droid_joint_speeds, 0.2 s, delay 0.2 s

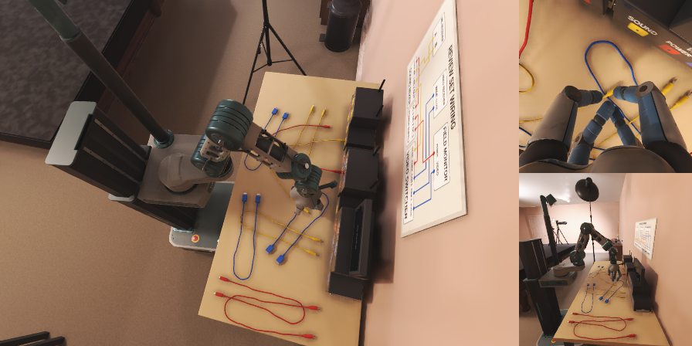R joints -10 24 19 120 -1 40 101, 551 -51 67, 1 1 -100, -42 -91 -1, 22, tips 0 -20 158, 31 0 158, 0 20 157, 7 0 143. Torso joints 574. Base. Camera 506 -336 1064, -13 36 -92, 99 11 -10

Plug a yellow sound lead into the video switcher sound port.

[0.01, -0.01, 0.03, -0.03, 0.00, 0.04, -0.02, 0.87, 0.000, 0.000, 0.000, 0.000, 0.000, 0.000, 0.000, 0.000, 0.000, 0.000, 0.000, 0.000, 0.000, 0.000, 0.000, 0.00]
